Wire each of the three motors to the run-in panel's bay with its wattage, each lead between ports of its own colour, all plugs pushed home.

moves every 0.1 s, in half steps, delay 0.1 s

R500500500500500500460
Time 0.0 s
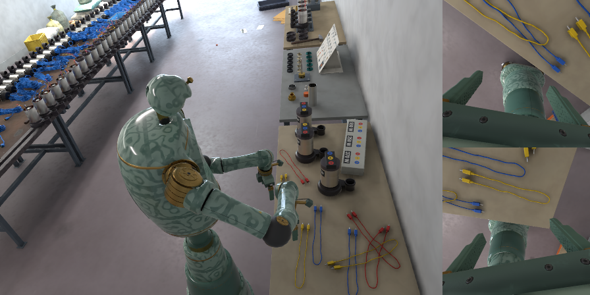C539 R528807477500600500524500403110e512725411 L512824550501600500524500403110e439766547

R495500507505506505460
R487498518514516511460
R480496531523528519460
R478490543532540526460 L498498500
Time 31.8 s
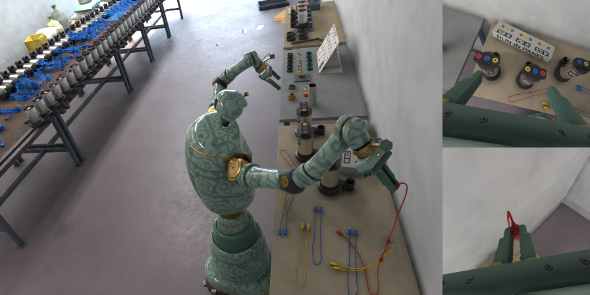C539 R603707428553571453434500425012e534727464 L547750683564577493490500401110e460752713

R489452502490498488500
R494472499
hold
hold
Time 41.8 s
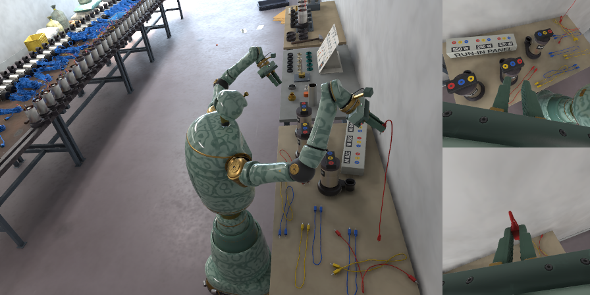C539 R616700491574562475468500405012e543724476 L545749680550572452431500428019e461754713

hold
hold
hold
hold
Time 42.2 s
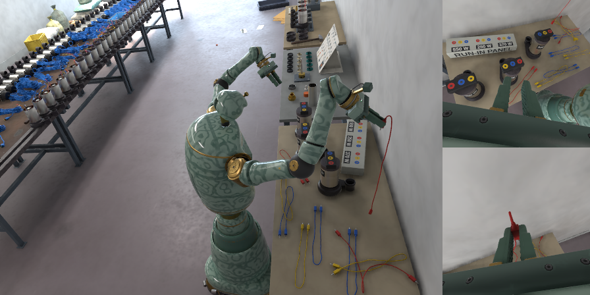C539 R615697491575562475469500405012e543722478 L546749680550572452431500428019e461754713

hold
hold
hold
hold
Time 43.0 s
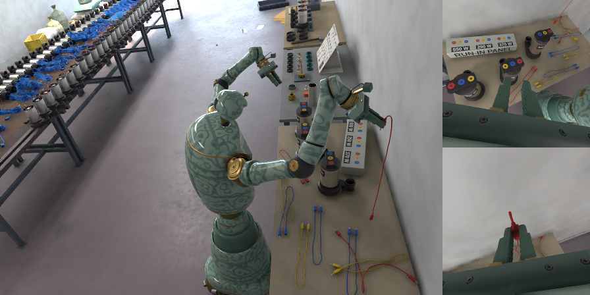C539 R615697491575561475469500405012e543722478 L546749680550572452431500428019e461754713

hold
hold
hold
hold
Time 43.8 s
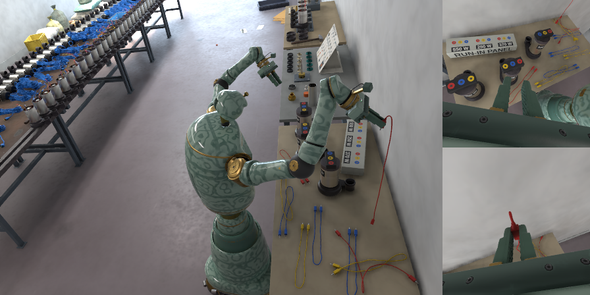C539 R615697491575561475469500405012e543722478 L546749680550572452431500428019e461754713

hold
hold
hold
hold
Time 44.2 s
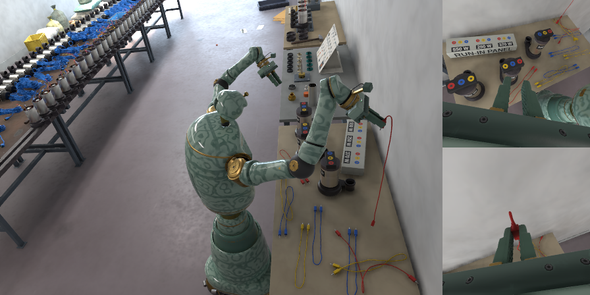C539 R615697491575561475469500405012e543722478 L546749680550572452431500428019e461754713

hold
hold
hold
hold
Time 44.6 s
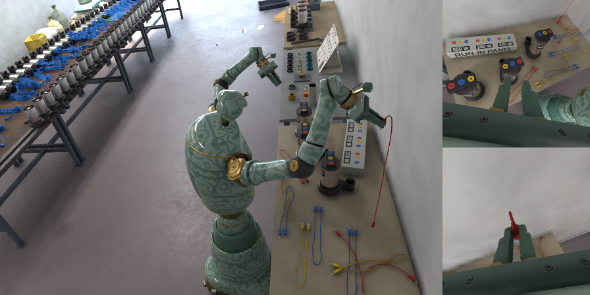C539 R615697491575561475469500405012e543722478 L546749680550572452431500428019e461754713

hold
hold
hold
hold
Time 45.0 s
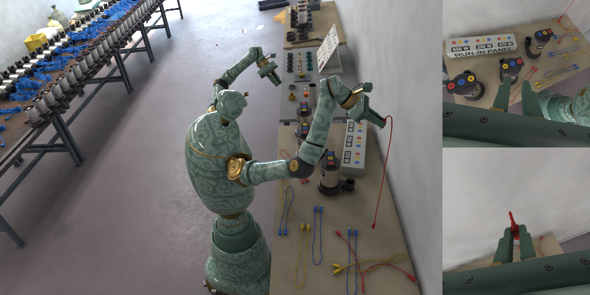C539 R615697491575561475469500405012e543722478 L546749680550572452431500428019e461754713

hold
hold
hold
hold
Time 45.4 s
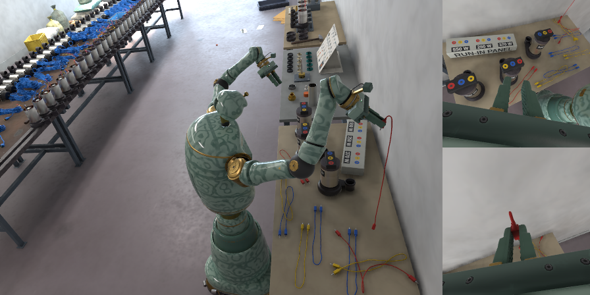C539 R615697491575561475469500405012e543722478 L546749680550572452431500428019e461754713

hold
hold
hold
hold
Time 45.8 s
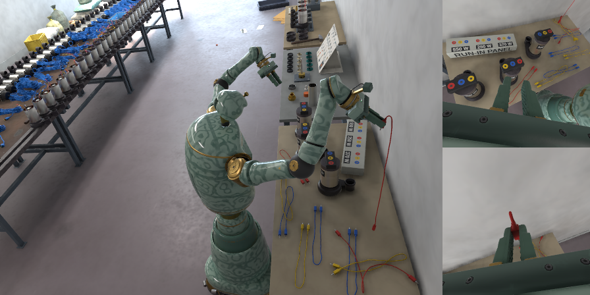C539 R615697491575561475469500405012e543722478 L546749680550572452431500428019e461754713

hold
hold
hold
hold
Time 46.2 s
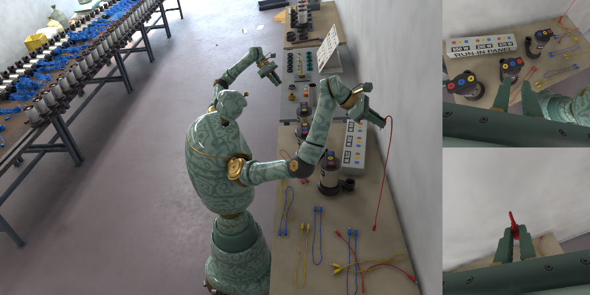C539 R615697491575561475469500405012e543722478 L546749680550572452431500428019e461754713

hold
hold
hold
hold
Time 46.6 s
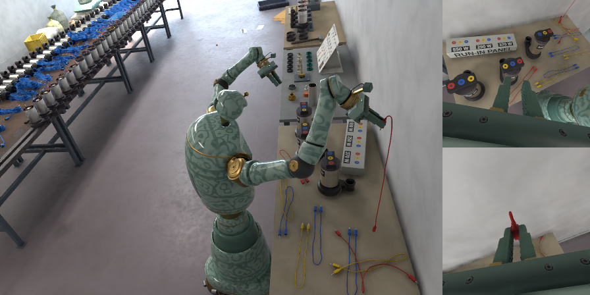C539 R615697491575561475469500405012e543722478 L546749680550572452431500428019e461754713

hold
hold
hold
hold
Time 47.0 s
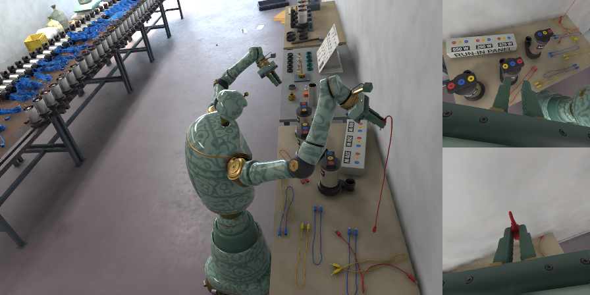C539 R615697491575561475469500405012e543722478 L546749680550572452431500428019e461754713

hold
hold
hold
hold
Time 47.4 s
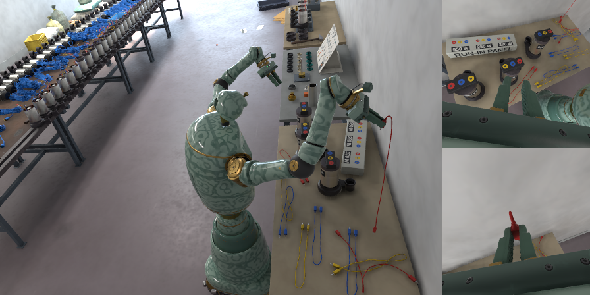C539 R615697491575561475469500405012e543722478 L546749680550572452431500428019e461754713

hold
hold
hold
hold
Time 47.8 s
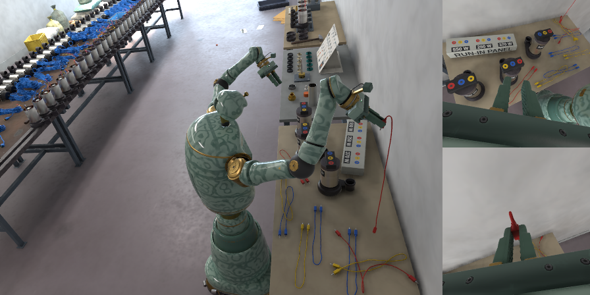C539 R615697491575561475469500405012e543722478 L546749680550572452431500428019e461754713

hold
R481498513500494500500
R462498530500488500500
R443498546502480500500
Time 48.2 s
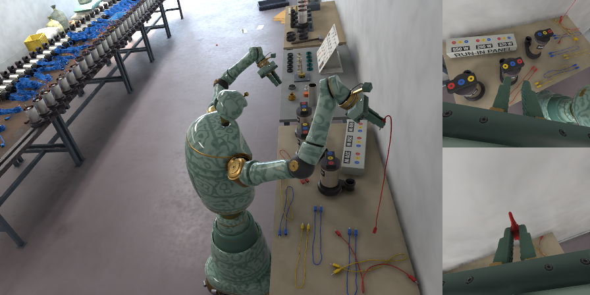C539 R614697492575561476470500404012e542723477 L546750680550572452431500428019e461754713

R432498559502474502500
R427500564502474502500e464482473
R424502567502474502500
R424504569502474502500
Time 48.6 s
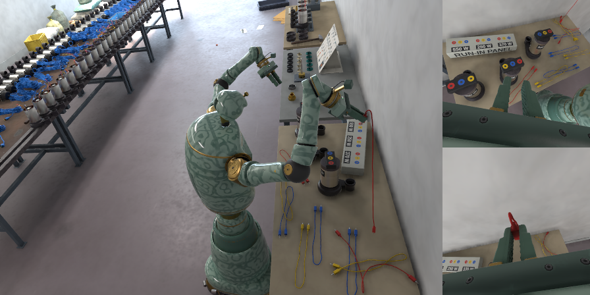C539 R601697504578561489486500401012e537721471 L546749680550572452431500428019e461754713

R425506574499474504500
R427508574499476504500
R429508576502478502500
R430510579502480502500
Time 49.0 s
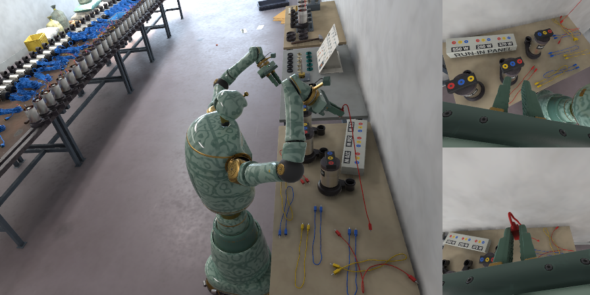C539 R585698519578562503504499400012e532717469 L546749680550572452431500428019e461754713

R432512581500480502500
R433514585500482502500e500476524
R435516586502482502500e504476531
R439518586502482502500e506476534
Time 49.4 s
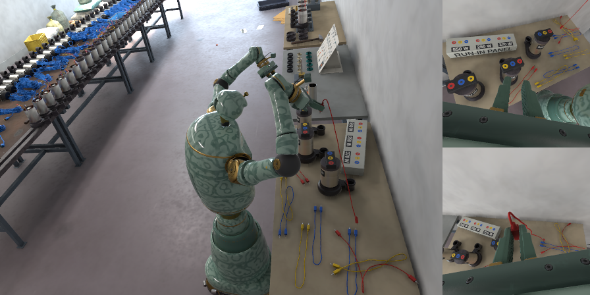C539 R570701536576563513518499402012e530712472 L545749680550572452431500428019e461754713

R441524589502484502500e507472540
R448534594500486500500e512474547
R457546598500486498500e521482553
R473560599502488498500e531492561
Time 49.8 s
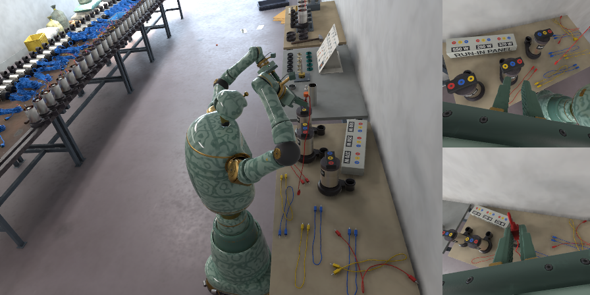C539 R557708558574563523530499405012e533705484 L545749680550572452431500428019e461754713

R488570597502492498500e539498566
R498580597502494498500e543506575
R504586596503494496500e544514579
R509590593503494494500e543520583
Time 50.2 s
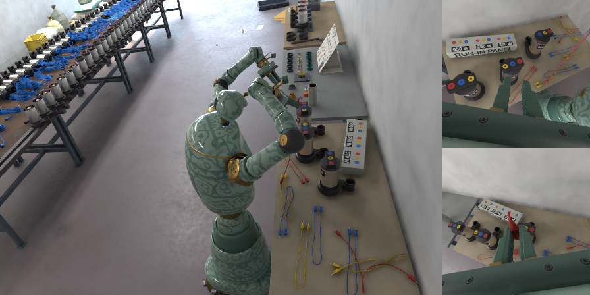C539 R555721576573562527534500406012e539705495 L546749680550572452431500428019e461754713

R509590593e542526589
R509588593503496496500e539534595
R511590594503496494500
R513590592503496494500
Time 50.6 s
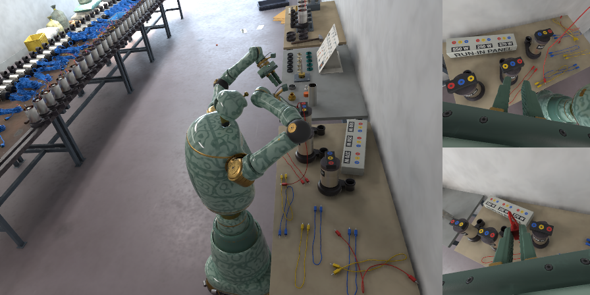C539 R557741596574560529537500407012e547710514 L545750680550572452431500428019e461755713

R514590590503496494500
R516592588503496493500e524568590
R519594585503498493500e518576587
R521596583505498493500e515590582
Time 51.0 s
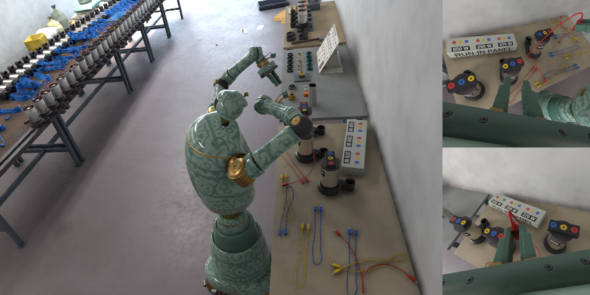C539 R560760615576556532539499408012e553721534 L545749680550572452431500428019e461754713

R521596581506498491500e510596577
R524596580504500489500
R526596576504500491500
R533584565503498493500
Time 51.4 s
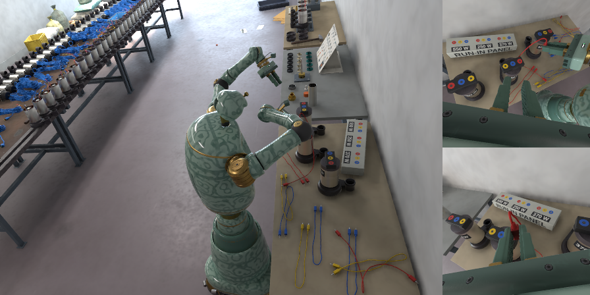C539 R565781633580551533539500408012e554740551 L546750680550572452431500428019e461755713

R538572550503498494500
R537554531
R531534518
R519516508
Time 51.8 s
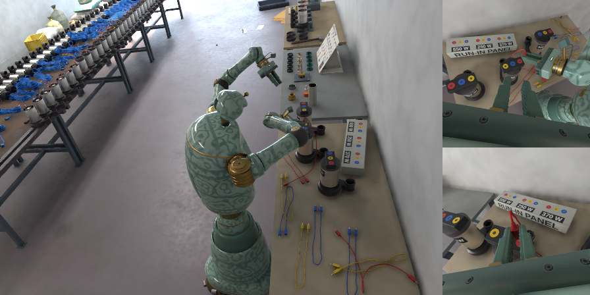C539 R573797644581547534539500408012e552754559 L546749680550572452431500428019e461755713

hold
R502500498
hold
hold
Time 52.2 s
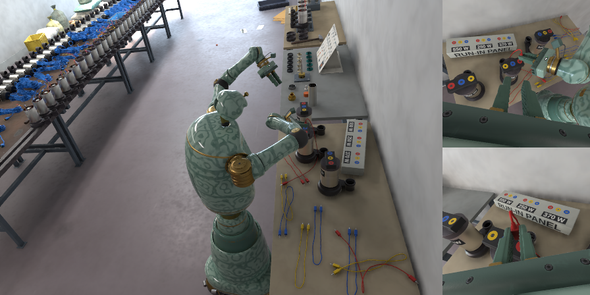C539 R575799645581547535539500408012e552754559 L545749680550572452431500428019e461755713

hold
R494510497503500493500
R489520494504500489500
R491522494502500490500e494508509
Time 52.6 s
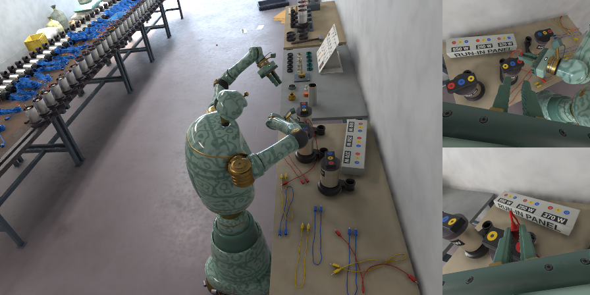C539 R574800645582545535539500408012e552755560 L546749680550572452431500428019e461755713

R496518497e497506504
R500514500e497508506
R500512498
R498508498
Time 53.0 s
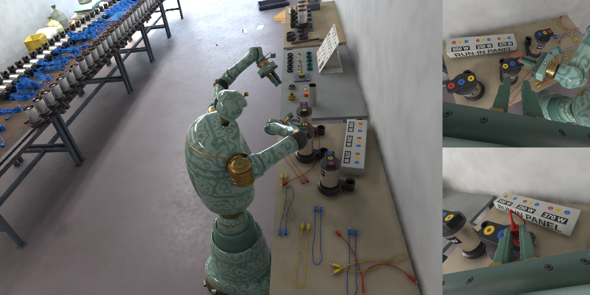C539 R573804644584541535539499408012e551758561 L545750680550572452431500428019e461755713

hold
hold
R498510498500500498500
R498516500503500494500e500528500
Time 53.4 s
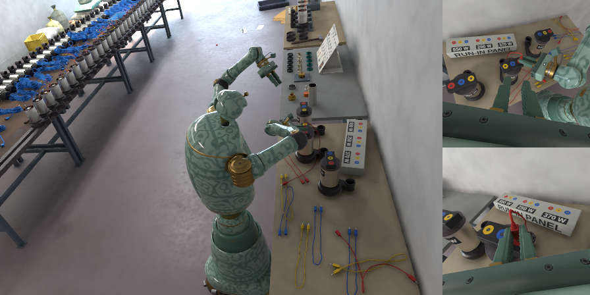C539 R574805644584541535539499408012e551758561 L545749680550572452431500428019e461754713

R500518500500500498500e500532498
R502518500497500506500e503524493
R502520500496500509500
R504524501496500509500
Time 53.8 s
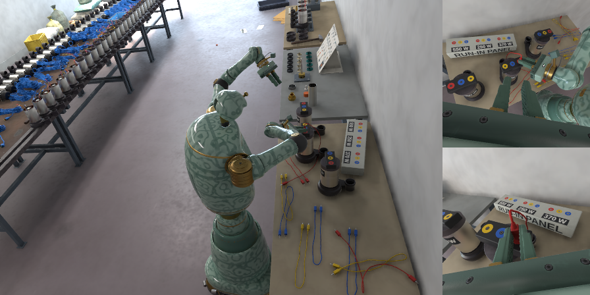C539 R573806644585538536539499408012e551762560 L545749680550572452431500428019e461754713

R502518498501500506500
R502518498505500505500
R500518498502500500500
R500516500497500495500e495524503
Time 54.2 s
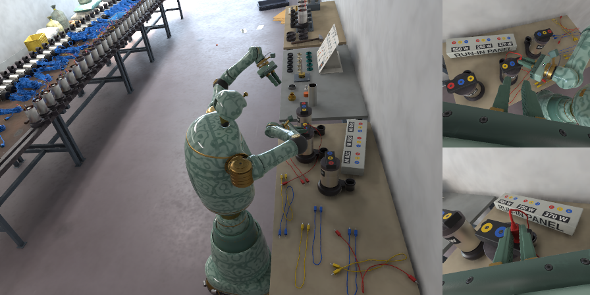C539 R574807644584539537539501408012e552764560 L545749680550572452431500428019e461755713

R500518500493500497500e495526503
R502518502489500502500e495520503
R502518500493500507500
R502516498499500508500
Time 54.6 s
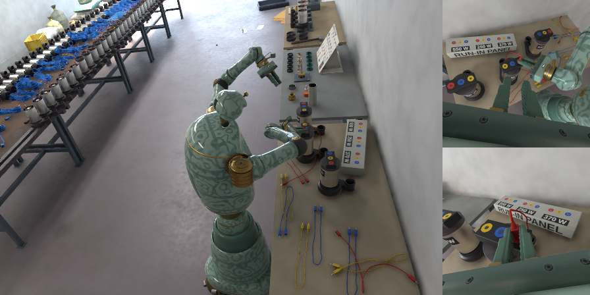C539 R573807645586536536539498408012e551767560 L545749680550572452431500428019e461755713

R500512498501500504500
R498506498502500500500
R498502498
R496498497500500500500
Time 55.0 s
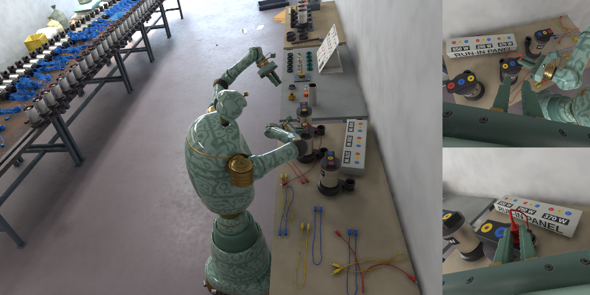C539 R573807644586536536539500408012e552768559 L545750680550572452431500428019e461755713

hold
hold
hold
R496498497498500500510
R496498497498500500508
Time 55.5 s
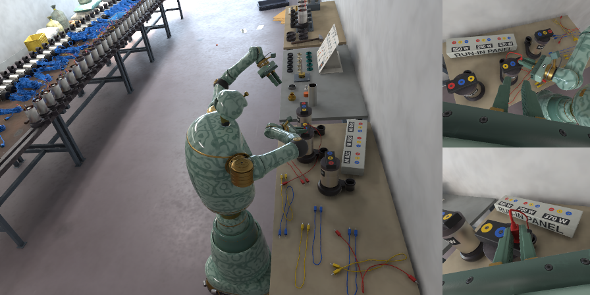C539 R573807644586536536539499408014e552768559 L546749680550572452431500428019e461754713

hold
hold
R491494496
R474486489
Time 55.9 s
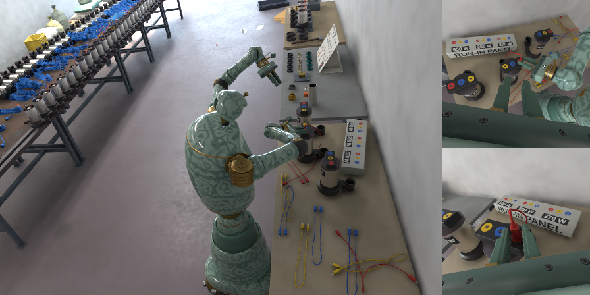C539 R573807644586536536539499408020e552768559 L546749680550572452431500428019e461754713

R459474480500500502500
R452464475497500507500e505490493
R457480470492500521500e511486486
R468520464483500536500
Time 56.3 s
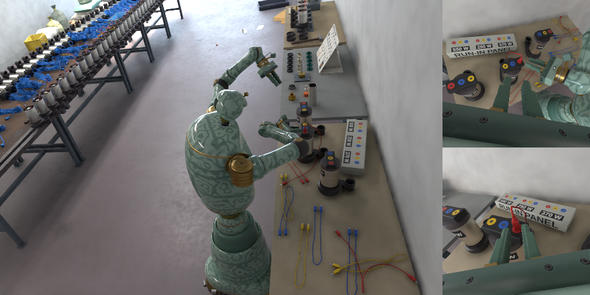C539 R564801640584541536540499408020e553767558 L545749680550572452431500428019e461754713

R475552461479500547500
R477564459478500551500
R475564459476498551500
R473564458476498551500
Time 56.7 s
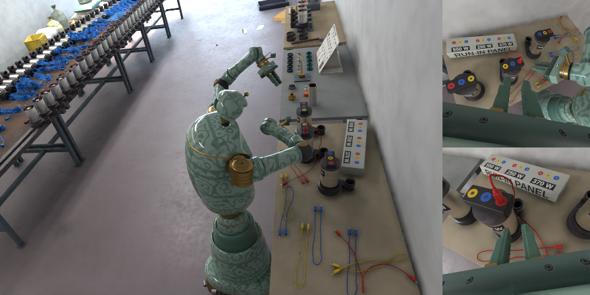C539 R558812631564571528541499409020e555769552 L546749680550572452431500428019e461755713

R474564456476500552500
R473560458478500551500
R473558458478498551500
R472560456476498551500
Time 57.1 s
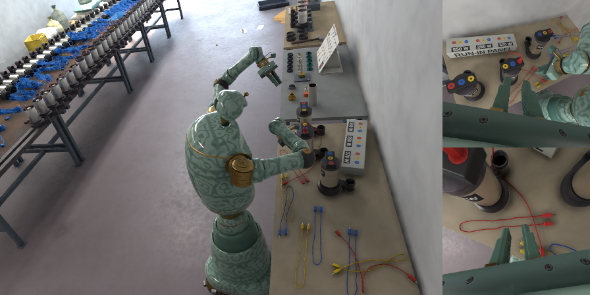C539 R553825622532594514542499409020e557774546 L546749680550572452431500428019e461755713

R471556458476498551500
R471554458476500551500
R471552458477500549500
R472552456477498549500
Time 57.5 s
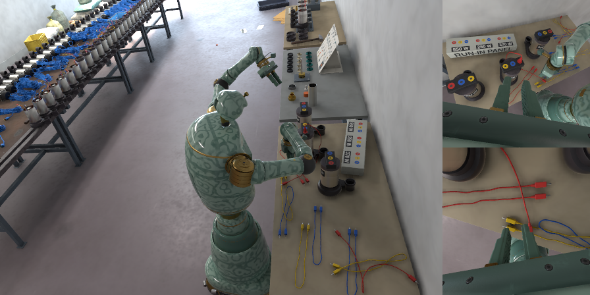C539 R547837613495600497543500410020e557780543 L546749680550572452431500428019e461755713

R475546459477498545500
R478540465480500541500
R481532472484500534500
R486522479489500524500
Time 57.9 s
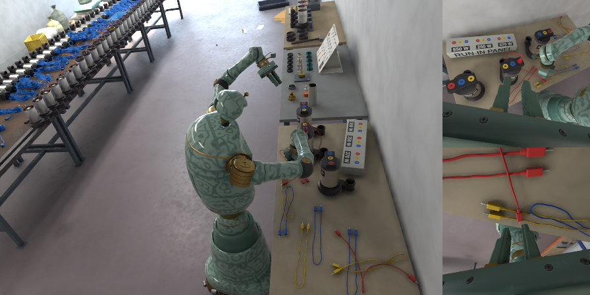C539 R541848605461590481544500410020e554787544 L546749680550572452431500428019e461755713

R490514486494500513500
hold
hold
R500498500500500500500
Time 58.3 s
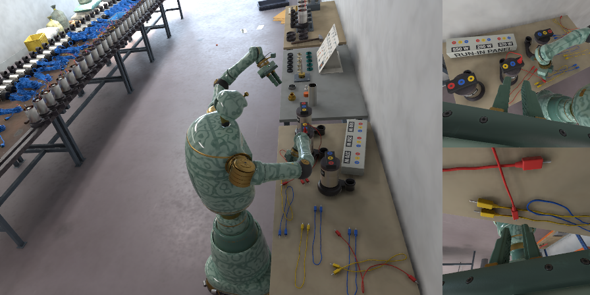C539 R540850603456587478544500410020e553789544 L546749680550572452431500428019e461755713

hold
hold
R496510497497502507500
R493520495491506517500
R489528494490508522500
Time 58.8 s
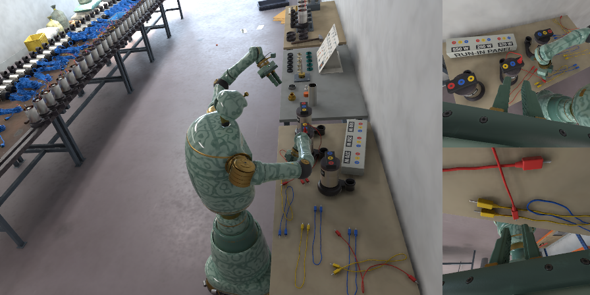C539 R540850603453586478544500410020e553789545 L545749680550572452431500428019e461755713

R487530494489510524500
R485534493490510522500
R485534493493506517500
R487530494496502509500
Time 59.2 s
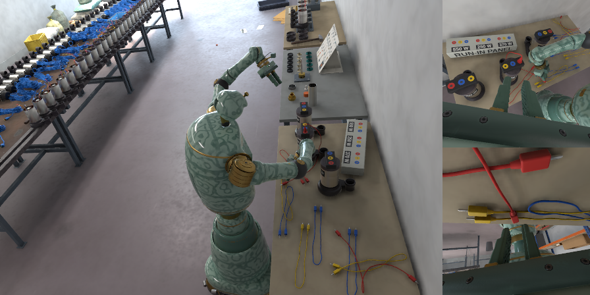C539 R537858602436573475537500407020e546795552 L546749680550572452431500428019e461755713

R489522496
R494512497500500500500
hold
hold
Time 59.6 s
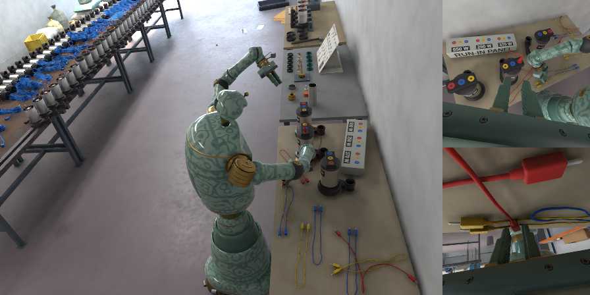C539 R535862601434571474536500407020e544797553 L546749680550572452431500428019e461755713

R498500500500500500480
hold
hold
hold
